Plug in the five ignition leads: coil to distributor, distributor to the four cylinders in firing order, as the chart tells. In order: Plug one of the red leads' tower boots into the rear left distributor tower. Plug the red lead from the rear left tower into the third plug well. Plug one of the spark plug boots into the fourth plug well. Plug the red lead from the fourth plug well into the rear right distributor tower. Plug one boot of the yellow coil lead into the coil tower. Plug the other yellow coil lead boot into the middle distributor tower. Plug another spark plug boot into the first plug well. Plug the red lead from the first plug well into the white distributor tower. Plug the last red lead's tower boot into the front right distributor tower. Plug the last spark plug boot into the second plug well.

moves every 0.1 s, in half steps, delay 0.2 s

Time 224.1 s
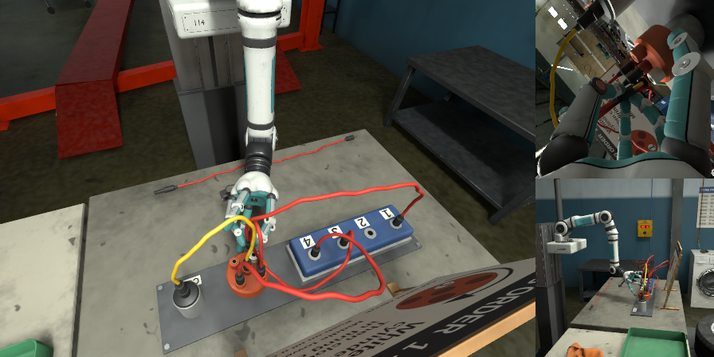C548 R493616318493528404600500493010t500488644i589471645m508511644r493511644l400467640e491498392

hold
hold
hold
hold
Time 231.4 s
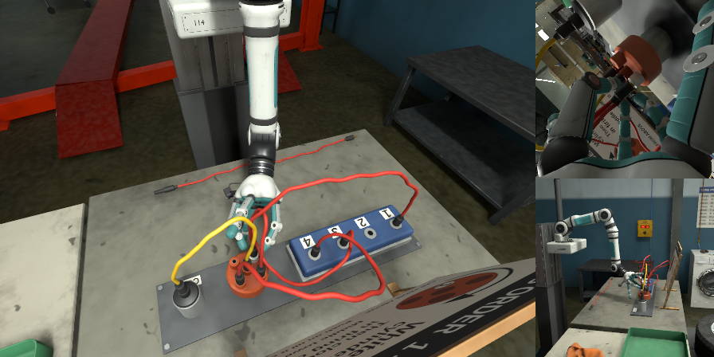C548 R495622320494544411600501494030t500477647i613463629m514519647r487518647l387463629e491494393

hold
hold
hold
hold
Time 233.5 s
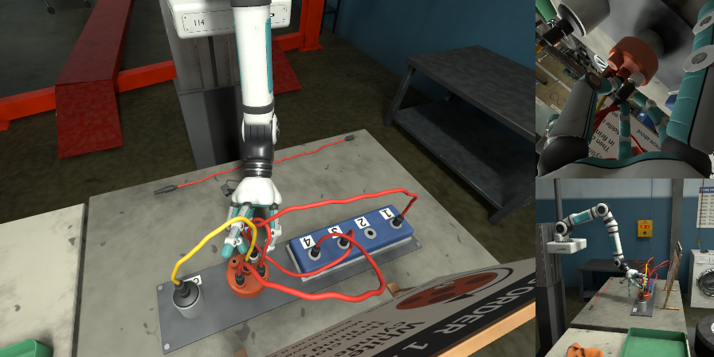C548 R495622317497563422600497494027t500479647i613463629m513518647r487518647l387463628e486485394

Rt500505500m496495500r503495500
Rt500500499m496495500r503494500
Rt500499499m499499499r504494499
Rt500506498m497495497r503495497
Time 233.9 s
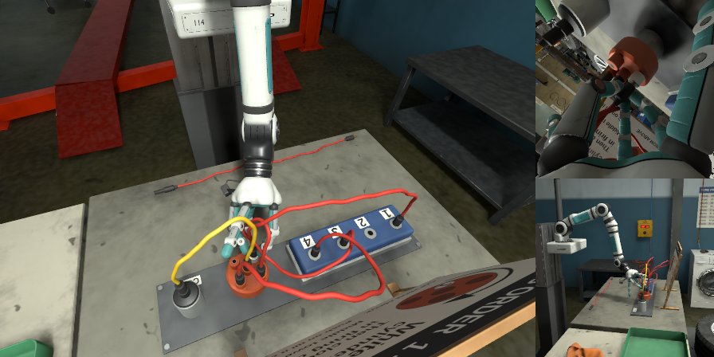C548 R495622317497563422600497494017t500483647i613463629m509513648r491514648l387463628e486485394

Rt500517492i496501504m491488492r508489491l504501504
Rt500525484i494502505m487482486r512483485l506502505
Rt500527481i494502505m485480483r514480483l506502505
Ri494502505m486480484r513480484l506502505
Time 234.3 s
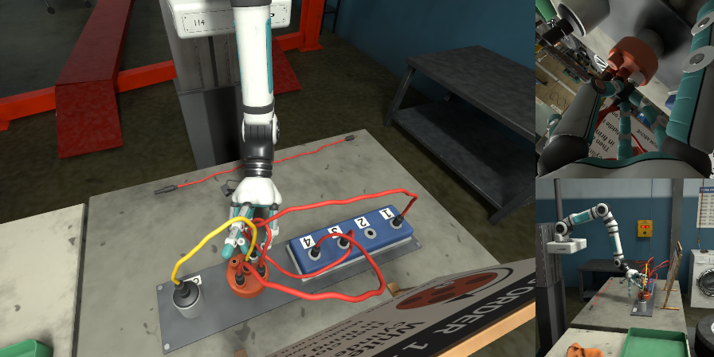C548 R495622317497563422600497494013t500484647i611464631m508512647r493511647l388464630e486485394

Rt500526482i494502505l506502505
Ri494502505l506502505
Ri494502504l506502505
Ri494502504l506502504
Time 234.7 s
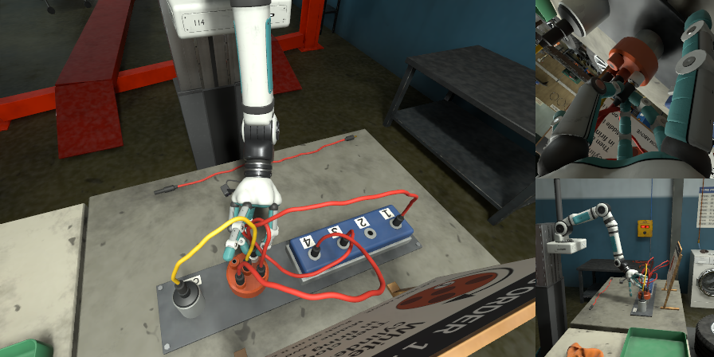C548 R495622317497563422600497494012t500485646i603466637m507511646r493511646l394466635e486485394

R498502501503500501500l507502504
R500508500505500504500i495502503l507502504
R502516499506500506500l507502504
R500522500l507502504
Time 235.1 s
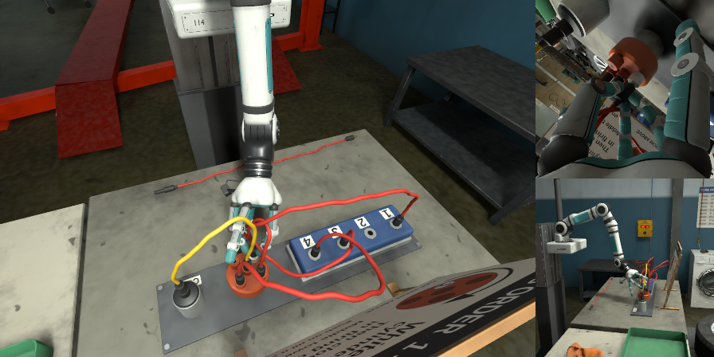C548 R495622317497564423600498494012t500485646i597468642m507511646r493511646l401468640e486485394

R498526501i498501501l507502504
hold
Ri498501501l505501502
hold
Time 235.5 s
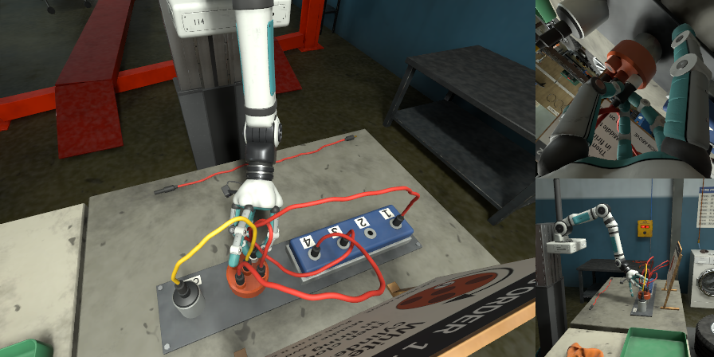C548 R495623317495564424600500494012t500485646i593470643m506511646r492511646l407470643e487486394

R498516501504500500500
Ri498500501
hold
R498512501t500524484i500500499m489482486r512483486l499500500
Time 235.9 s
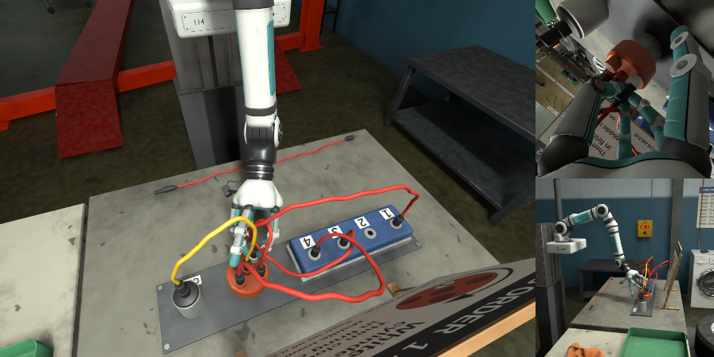C548 R495623317495565424600500494012t500485646i592470644m506511646r492511646l410471644e487486394

R498504501t500513492i509497495m496491493r506492493l491497495
R498500501t500498498i515495491m504502499r497503498l486495492
R498500501t500492501i516495489m507507501r494508501l483494489
R498498501t500491501i510497492m508508501r493508501l484495488
Rt500493502r493507502l488496489
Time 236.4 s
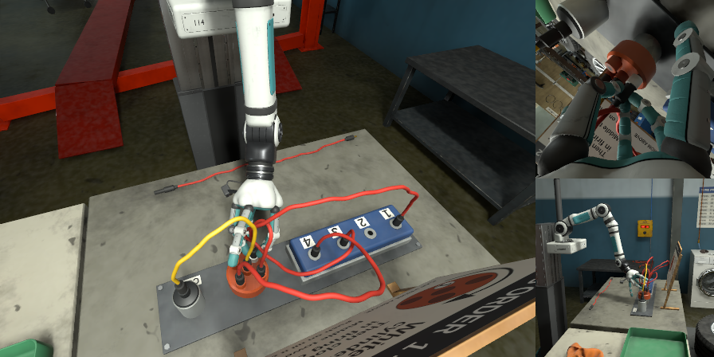C548 R495623317495566425600500494014t500484646i599468640m507513645r492512645l402468640e486486394

R498492508t500498500i504498496m502502500r495505501l492497492
R498482520r496503501
R499468539503500501500l496499496
R498460560509500499500i505499496r500498500l501501501
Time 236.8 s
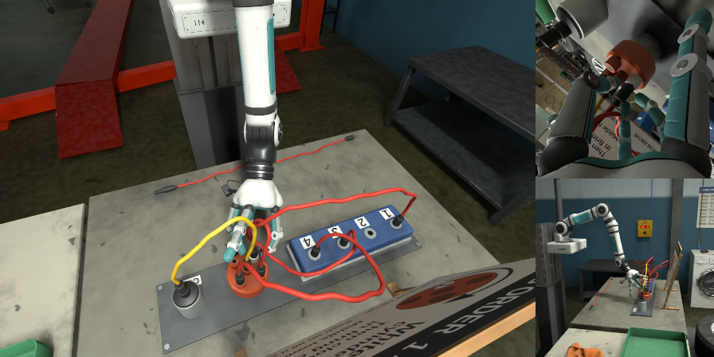C548 R495623318495566425600500494034t500475647i606466636m515520646r486521647l386463628e486485395

R494460575516500499500r502497499l504501504
R488466581522500498500l504501504
R487472580522500498500i504499496
R486476571518500498500i503499497
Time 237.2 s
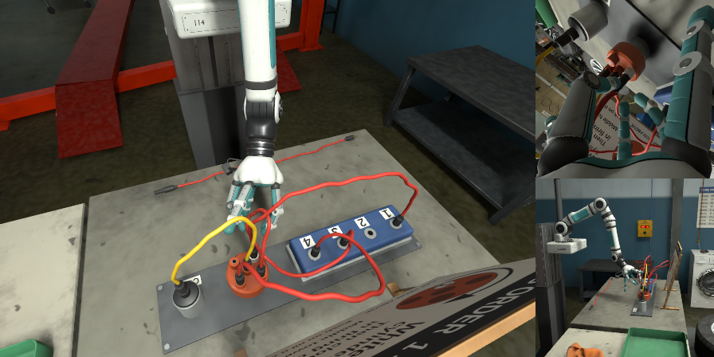C548 R495615330495570429600500494033t500476646i608465633m514519646r484521647l385463627e486474401

R489482554513500499500i503499497r501500500
R494492528
R497498507503500501500i504499496
hold
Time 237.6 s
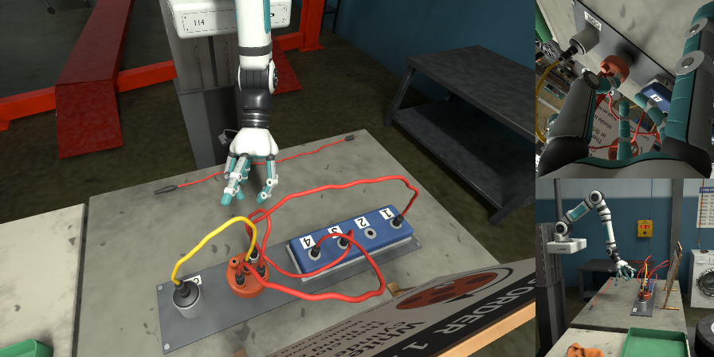C548 R492610345496579439600500494032t500476646i610464632m514519646r486519646l387463629e484463408

Ri503499497
R496498512
R493498538
R498498568502500499500
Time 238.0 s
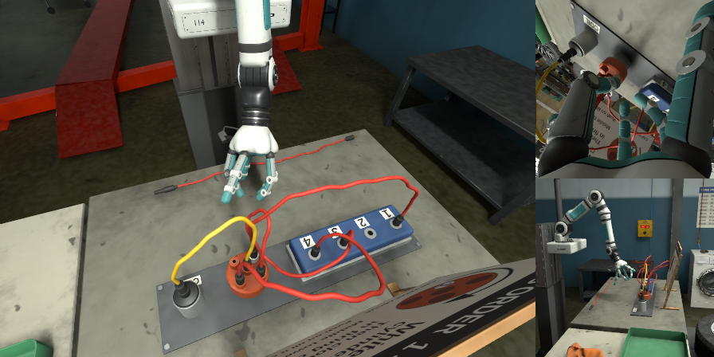C548 R492610346496580440600500494032t500476646i611464631m514519646r486520646l387463629e484462409

R508500594502500496500
R528504608506502491500
R556512602514506481500
R575516592522512472500
